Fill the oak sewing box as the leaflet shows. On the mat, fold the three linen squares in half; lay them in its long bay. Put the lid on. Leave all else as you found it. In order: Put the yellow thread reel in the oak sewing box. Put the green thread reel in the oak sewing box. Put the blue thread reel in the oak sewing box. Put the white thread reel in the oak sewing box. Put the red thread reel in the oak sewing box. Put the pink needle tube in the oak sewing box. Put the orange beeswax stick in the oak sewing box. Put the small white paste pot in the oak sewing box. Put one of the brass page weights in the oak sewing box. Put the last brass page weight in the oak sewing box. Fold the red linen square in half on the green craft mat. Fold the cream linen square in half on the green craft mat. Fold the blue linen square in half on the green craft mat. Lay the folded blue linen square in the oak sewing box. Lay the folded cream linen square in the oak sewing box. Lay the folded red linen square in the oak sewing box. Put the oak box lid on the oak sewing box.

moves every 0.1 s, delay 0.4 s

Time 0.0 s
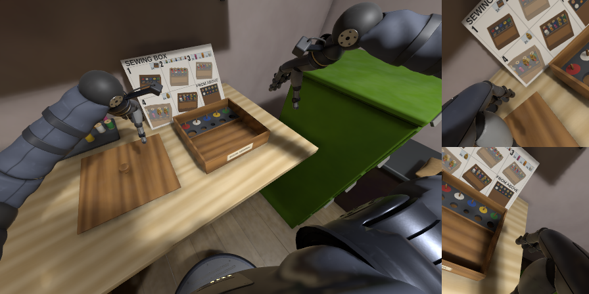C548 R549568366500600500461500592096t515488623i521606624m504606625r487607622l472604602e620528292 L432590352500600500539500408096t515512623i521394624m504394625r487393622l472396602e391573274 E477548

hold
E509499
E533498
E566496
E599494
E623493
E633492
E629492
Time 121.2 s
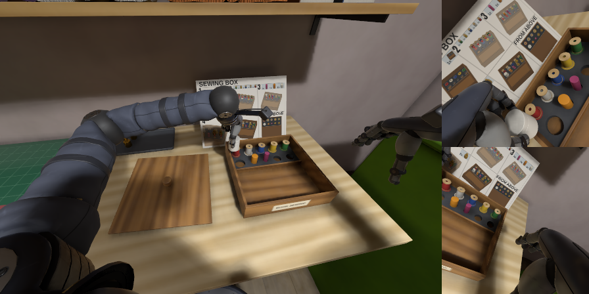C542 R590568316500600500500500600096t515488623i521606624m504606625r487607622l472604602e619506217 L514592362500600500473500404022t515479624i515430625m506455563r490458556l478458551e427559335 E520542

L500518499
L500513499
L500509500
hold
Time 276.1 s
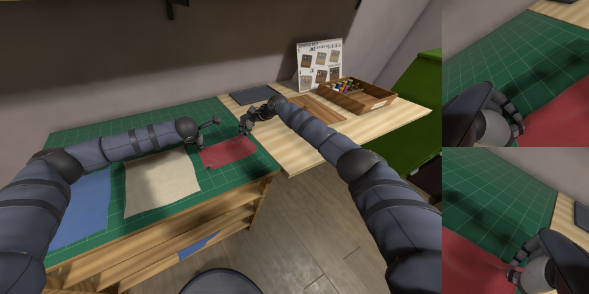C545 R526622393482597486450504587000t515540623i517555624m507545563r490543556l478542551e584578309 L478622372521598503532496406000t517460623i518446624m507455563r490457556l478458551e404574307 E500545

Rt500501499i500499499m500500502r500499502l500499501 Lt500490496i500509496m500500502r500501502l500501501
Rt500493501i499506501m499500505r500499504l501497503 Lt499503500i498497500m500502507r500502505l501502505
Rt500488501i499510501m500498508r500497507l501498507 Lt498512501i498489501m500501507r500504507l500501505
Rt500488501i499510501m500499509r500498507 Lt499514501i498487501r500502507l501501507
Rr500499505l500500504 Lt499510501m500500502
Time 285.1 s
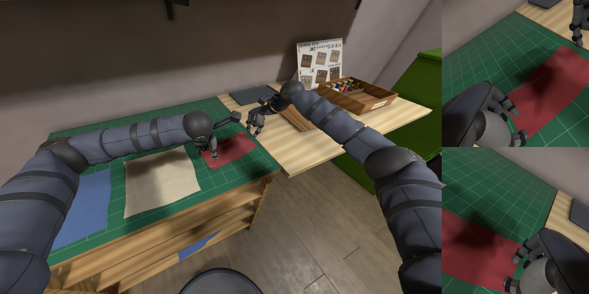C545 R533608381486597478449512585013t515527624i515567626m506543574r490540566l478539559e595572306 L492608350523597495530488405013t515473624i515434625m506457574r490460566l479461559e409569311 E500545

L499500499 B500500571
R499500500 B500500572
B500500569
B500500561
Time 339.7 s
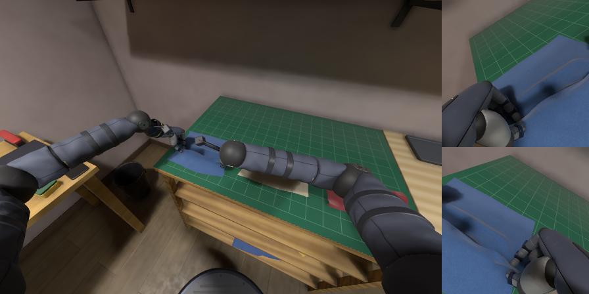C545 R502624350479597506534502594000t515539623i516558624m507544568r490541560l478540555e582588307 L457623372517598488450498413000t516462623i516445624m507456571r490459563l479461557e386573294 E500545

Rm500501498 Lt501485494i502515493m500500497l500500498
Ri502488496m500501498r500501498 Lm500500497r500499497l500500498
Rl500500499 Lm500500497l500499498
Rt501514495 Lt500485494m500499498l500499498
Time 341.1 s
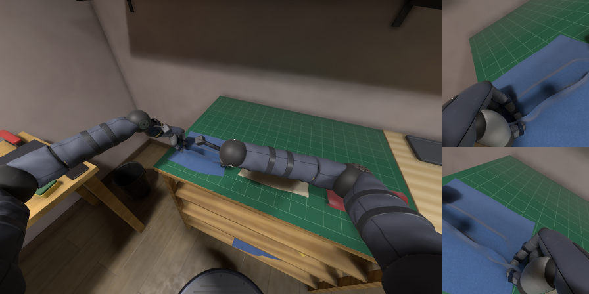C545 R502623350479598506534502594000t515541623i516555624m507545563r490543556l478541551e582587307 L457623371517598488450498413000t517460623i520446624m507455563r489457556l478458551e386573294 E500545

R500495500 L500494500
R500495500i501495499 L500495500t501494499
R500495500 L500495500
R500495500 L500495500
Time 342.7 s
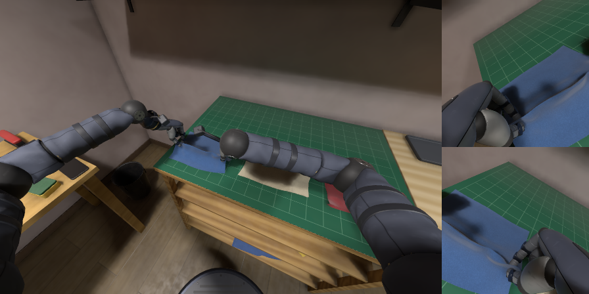C545 R502614350478597506533502594000t516541623i517556624m507545562r490543556l478542551e582584308 L457614371517598488450498413000t515460624i516445625m507454562r490457556l478458551e385570294 E500545

R500485499e499490504 L499485499
R500485499e499489504 L499485499
R500485499 L500485499
R499486498 L499485497
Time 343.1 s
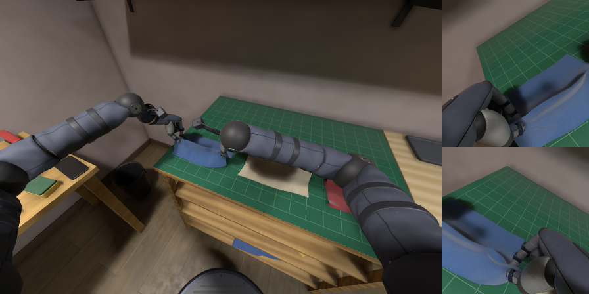C545 R502608350478597506533502594000t516541623i517556624m507545562r490543556l478542551e581582309 L457607371517598488450498413000t516460624i517445625m507454562r490457556l478458551e385568295 E500545

R498486497 L498486496
R498485495 L498486495e497492498
R498485495e499485504 L498485495e496490498
R498486495e502479505 L498485495
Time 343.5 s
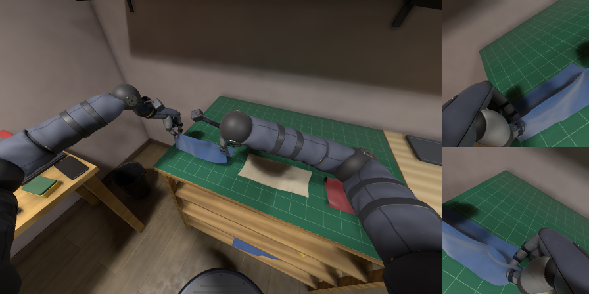C545 R502601349478597506533502594000t516541623i517556624m507545562r490543556l478542551e581578311 L456601370517598488450498413000t515460624i516445625m507454562r490457556l478458551e385565295 E500545

R499486496e501475505 L498486495
R499485496e501474504 L498485496
R498485495e501475503 L497485495
R497487492e501477502 L496487492
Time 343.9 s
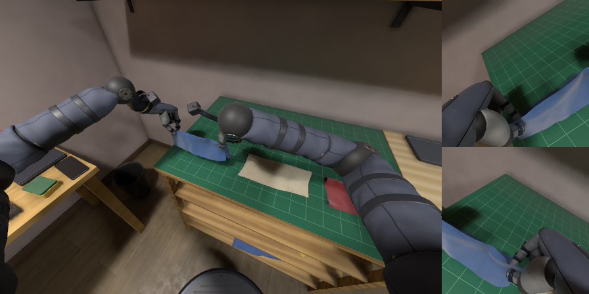C545 R501595347478597506533502594000t516541623i517556624m507545562r490543556l478542551e580574312 L455595368517598488450498413000t515460624i516445625m507454562r490457556l478458551e383562294 E500545

R496488490e498477502 L495489490499500500500
R495489489e498476502 L495489489
R495490489e498476501 L495489489e497499497
R495489489e498474500 L495489489e494496493
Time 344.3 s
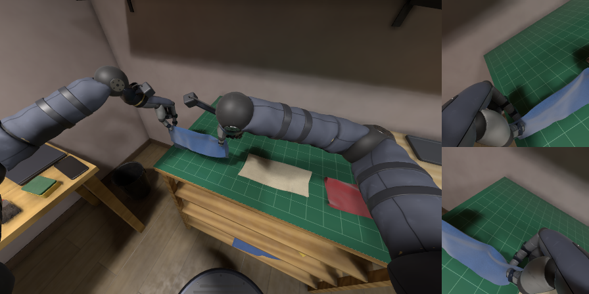C545 R500589345478597506533502594000t516541623i517556624m507545562r490543556l478542551e580563314 L454589366517598488450498413000t515460624i516445625m507454562r490457556l478458551e382560293 E500545

R495489488e497476500 L495490489
R495489488e497476499 L495489489
R496491489e497477498 L495491489
R497494493e498484498 L496495493
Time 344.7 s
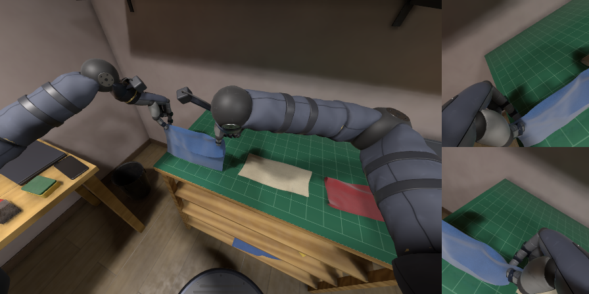C545 R498584341478597506533502594000t516541623i517556624m507545562r490543556l478542551e580552315 L452584362517598488450498413000t515460624i516445625m507454562r490457556l478458551e380558290 E500545

Re499493499 L499497498
hold
R501500501
hold
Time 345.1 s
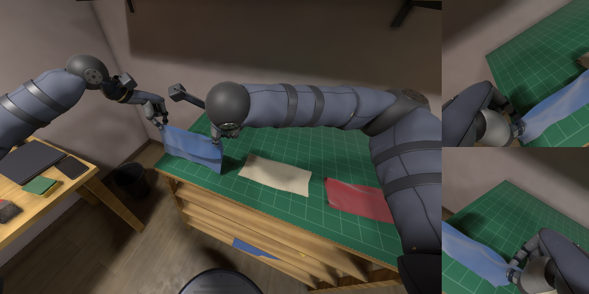C545 R496580336478597506534502594000t516541623i517556624m507545562r490543556l478542551e578543314 L450580357517598488450498413000t515460624i516445625m507454562r490457556l478458551e377556287 E500545

hold
hold
hold
hold
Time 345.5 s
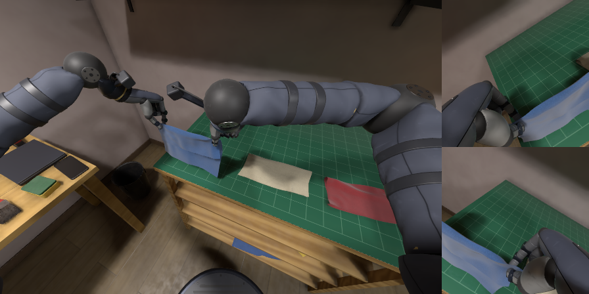C545 R496580336478597506533502594000t516541623i517556624m507545562r490543556l478542551e578540314 L450580357517598487450498413000t515460624i516445625m507454562r490457556l478458551e377556286 E500545

hold
hold
hold
hold
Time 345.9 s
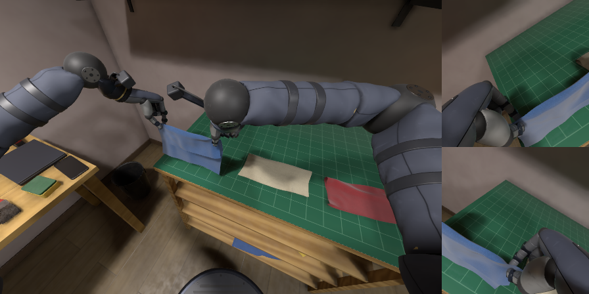C545 R496580336478597506533502594000t516541623i517556624m507545562r490543556l478542551e578541314 L450580357517598487450498413000t515460624i516445625m507454562r490457556l478458551e377556287 E500545

hold
hold
hold
hold
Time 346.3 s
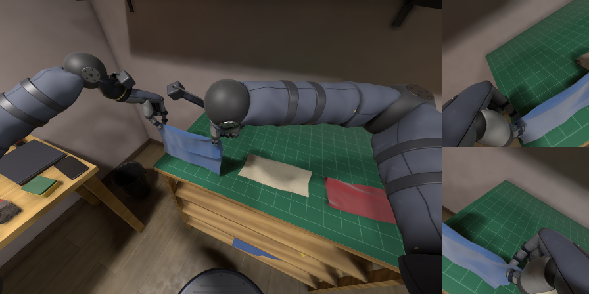C545 R496580336478597506533502594000t516541623i517556624m507545562r490543556l478542551e578541314 L450580357517598487450498413000t515460624i516445625m507454562r490457556l478458551e377556287 E500545

hold
hold
hold
hold
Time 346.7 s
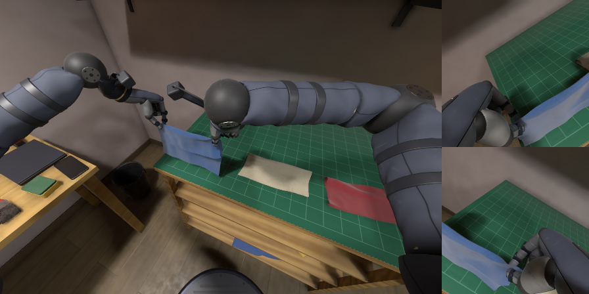C545 R496580336478597506533502594000t516541623i517556624m507545562r490543556l478542551e578541314 L450580357517598487450498413000t515460624i516445625m507454562r490457556l478458551e377556287 E500545

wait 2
R501506502 L501505502
R502512505 L503511505
R505515510 L505516510
R507515514 L506516514
R508515516 L507515516
R508514516 L508513516
R507512516 L507513515
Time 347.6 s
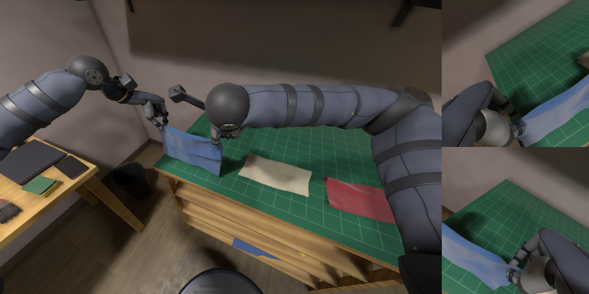C545 R496582337478597506533502594000t516541623i517556624m507545562r490543556l478542551e579542314 L450582358517598487450498413000t515460624i516445625m507454562r490457556l478458551e377557287 E500545

R507512515 L507513515
R507513514 L507513515501500500500
R506514513 L506513514
R506514513 L506514513
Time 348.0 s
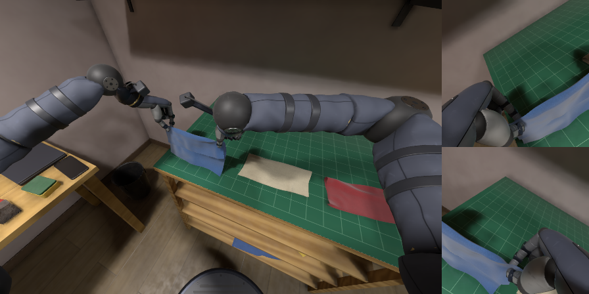C545 R500589344478597506533502594000t516541623i517556624m507545562r490543556l478542551e583547313 L454589365517598487450497413000t515460624i516445625m507454562r490457556l478458551e382560293 E500545

R507513514 L506514513
R507513513 L506514513
R507514513 L506514513
R506514513e503504499 L506514513e510502508
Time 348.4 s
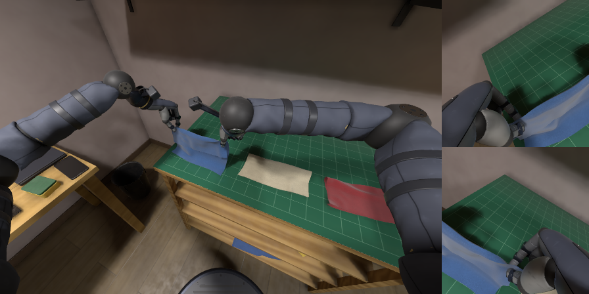C545 R502594350478597506533502594000t516541623i517556624m507545562r490543556l478542551e585550313 L456594371517598488450498413000t515460624i516445625m507454562r490457556l478458551e385562296 E500545

R506514513 L506514513
R506513513 L506513513
R507513513 L506514513
R507513513 L506513513
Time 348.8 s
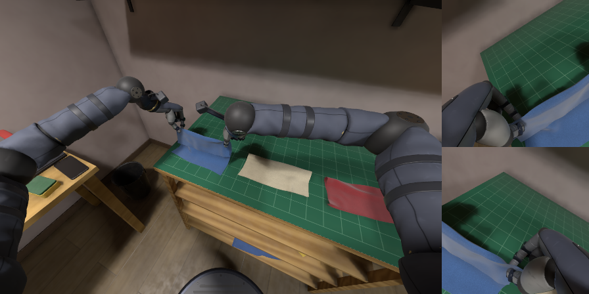C545 R505600355478597506533502594000t516541623i517556624m507545562r490543556l478542551e587554312 L459600376517598488450498413000t515460624i516445625m507454562r490457556l478458551e390565299 E500545

R506514513 L507513513
R506514513 L506514513
R506514513 L506514513
R506514513 L506513513
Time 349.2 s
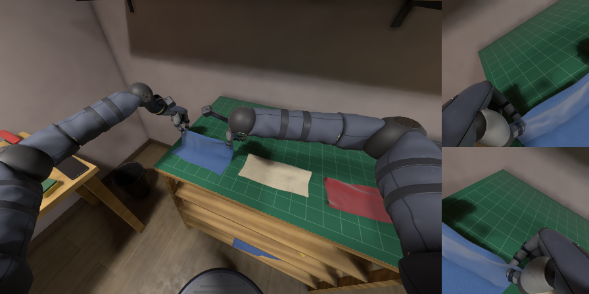C545 R508607361478597506533502594000t516541623i517556624m507545562r490543556l478542551e588557312 L461606382517598488450498413000t515460624i516445625m507454562r490457556l478458551e395567303 E500545

R506513513 L506513513
R506513513 L506514513
R506513513 L506513513
R505509510e500500500 L505509510
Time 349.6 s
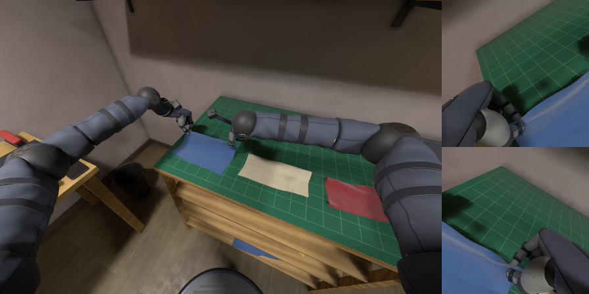C545 R510613367478597506533502594000t516541623i517556624m507545562r490543556l478542551e588560311 L464613388517598487450498413000t515460624i516445625m507454562r490457556l478458551e400569306 E500545

R503505507e500500500 L503505507
R503503505e500501500 L502503506
R502504505 L502503505
R503504506 L502504506
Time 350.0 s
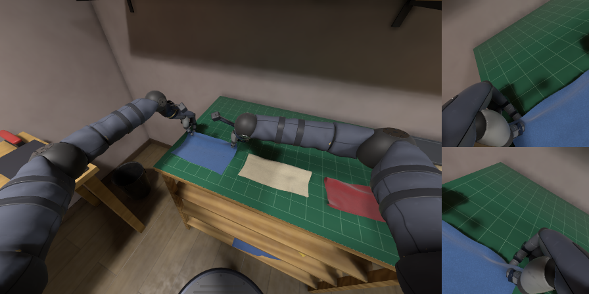C545 R513619373478597506533502594000t516541623i517556624m507545562r490543556l478542551e588563311 L467618394517598487450498413000t515460624i516445625m507454562r490457556l478458551e407572309 E500545

R503503505 L502504505
L502502503
R501500501
R500500500
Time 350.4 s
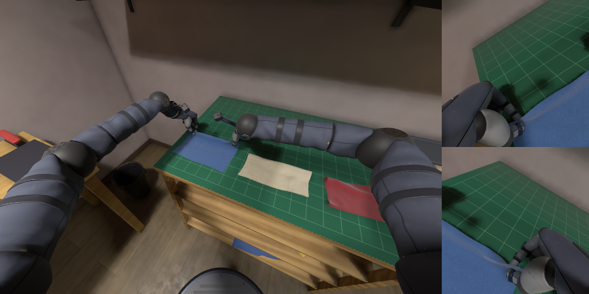C545 R514620375478597506533502594000t516541623i517556624m507545562r490543556l478542551e588563311 L468620397517598488450498413000t515460624i516445625m507454562r490457556l478458551e411572311 E500545

hold
hold
hold
hold
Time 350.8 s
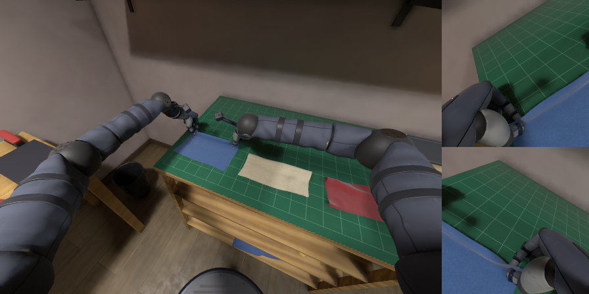C545 R515621377478597506533502594000t516541623i517556624m507545562r490543556l478542551e588564311 L468621398517598488450498413000t515460624i516445625m507454562r490457556l478458551e413573312 E500545

Rt500504499i500496499m500500501r500500501l501499501 Lt501494498i501506498m500501501r500500501
Rt500496500i499502500m500500502r500499502l500500502 Lt500502499i500499499m500501505r500500503l501502502
Rt500488501i499509501m500497507r500499505l501497505 Lt500511500i499491500m500501506r501504506l500501505
Rt500486501i499511501m499499510r500498505l501498504 Lt500513501i499488501m500501506r500503508l501502505
Ri499509501 Lt500512501i499489501l500501504
Rm500501505r500500502l500500502 Lt500506500m500500502r500500504l500500502
Rr500500502 Lt500502500m500500502l500500502
Rr500500502l500500502
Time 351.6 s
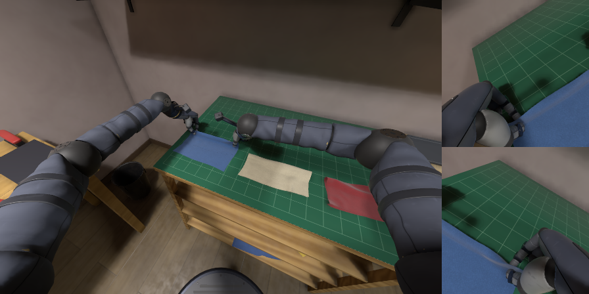C545 R515621377478597506533502594002t515534624i516561625m507543567r490542559l478540554e588564311 L468621398517598488450498413002t515466623i516441625m507456567r490459560l478460554e413573312 E500545

Rr500500502 Lm500500502l500500502
R500499500r500500502l501500502 L500498500m499500502
R500498500 L500497500m499500502l501500501
R500497500r500499501 L500497500m500500502
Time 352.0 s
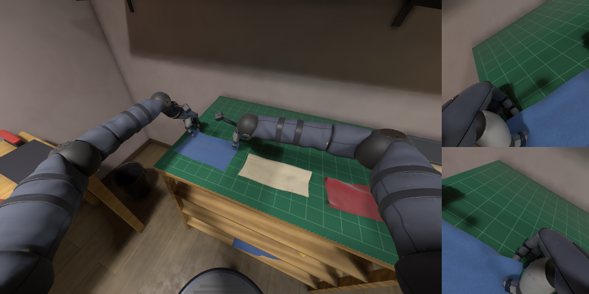C545 R515621377478597506533502594014t515527624i515567625m507544574r490541563l478540557e588564311 L468621398517598488450498413015t515474624i515433625m507456571r490460566l478461558e413573312 E500545

R500495499r500499501 L500495499m500500502
R499491497 L499492497
R498489495 L498489496
R498488495 L498488495
R497491494499500500500 L497491492499500500500
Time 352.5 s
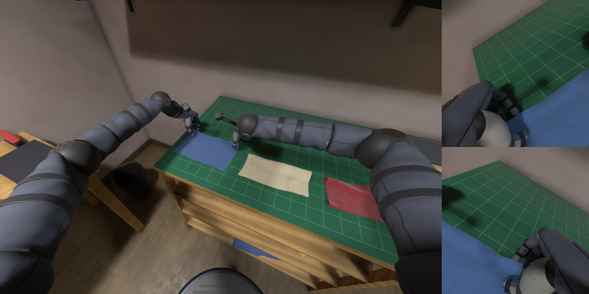C545 R515621377478597506533502594014t515527624i515567625m507544574r490541565l479540559e588563311 L468620398517598488450498413015t515474624i515432625m506456573r490460566l479461559e413572312 E500545

R495497492497499501500 L495497487497501501500e488494495
R492501489496499502500 L493502484496501502500
R492503489496499502500 L493503482496501502500
R492503489495499501500 L493503481496501502500
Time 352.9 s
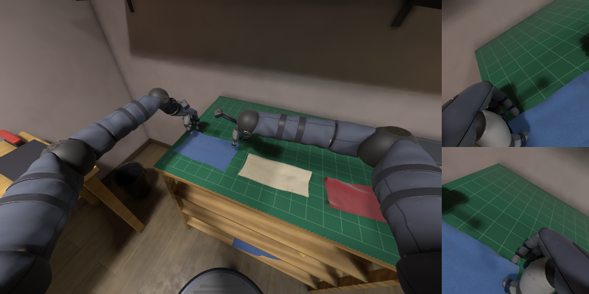C545 R514617375478597506533502594014t515527624i515567625m507544574r490540566l479540559e588562311 L468616397517598488450498413015t515474624i515432625m506457574r490460566l479461559e411571311 E500545

R492503489495499501500 L493503481496501503500
R494504491497499501500 L495504486497501502500
R498506495 L497506493
R500508499 L499508499499500500500
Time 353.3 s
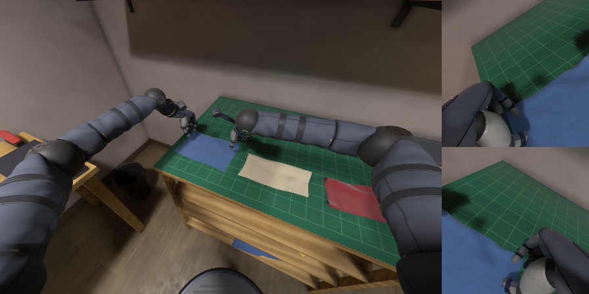C545 R512617371476597501532507594014t515527624i515567625m507544574r490540566l479540559e588562311 L465616390515598483449493414015t515474624i515432625m506457574r490460566l479461559e405570309 E500545

R500509501 L500509500
R500508500 L501508500
R500505500e500500500 L500505500
R500503500e501497500 L500503500
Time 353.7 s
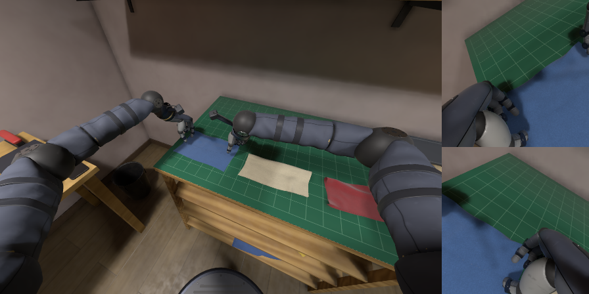C545 R509618367475597496531512594014t515527624i515567625m507544574r490540566l479540559e587563312 L463618384512597480449488415015t515474624i515432625m506457574r490460566l479461559e401570307 E500545

R500502500 L500502500
R500502500 L500502500
R500503500 L500502500
L500502500
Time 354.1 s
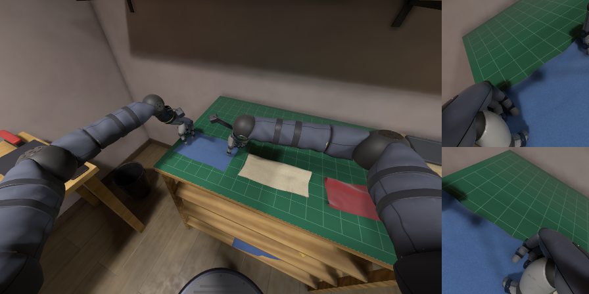C545 R509622367475597496531512594014t515527624i515567625m507544574r490540566l479540559e587564311 L463621384512597479449488415015t515474624i515432625m506457574r490460566l479461559e402571307 E500545

hold
hold
R499500497 L499500497
R497500494 L498500495
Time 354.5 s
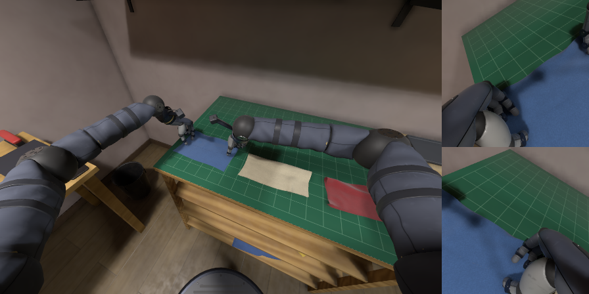C545 R509623368475597496531512594014t515527624i515567625m507544574r490540566l479540559e587564312 L463622384512597479449488415015t515474624i515432625m506457574r490460566l479461559e402572306 E500545

R496500492 L497500495
R496500492 L496500495i499501500
R496501493 L497501495
R496500493 L497501495
R496500493 L497501494
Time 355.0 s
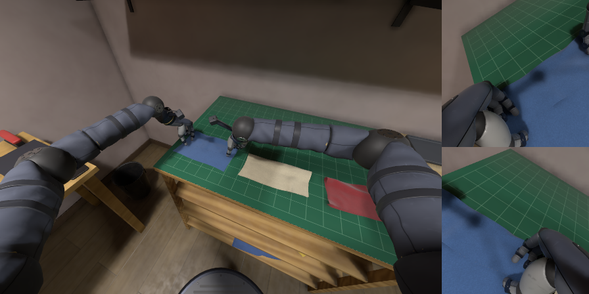C545 R508623366475597496531512594014t515527624i515567625m507544574r490540566l479540559e587564312 L462622383512597479449488415015t515474624i515432625m506457574r490460566l479461559e401572306 E500545

R496501493 L496501494
R495500493i499500500 L497501494
R495500493 L497501495
R496501493 L497501495i500502500
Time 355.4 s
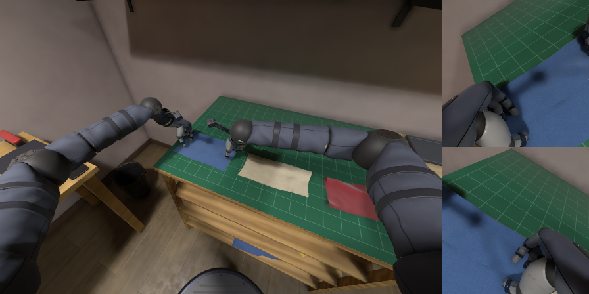C545 R507623363475597496531512594014t515527624i515567625m507544574r490540566l479540559e586565312 L461622381512597479449488415015t515474624i515432625m506457574r490460566l479461559e398572304 E500545

R496501493i500499500 L497501495
R496501493 L497501494
R496501493 L496501494
R496501492 L496501495
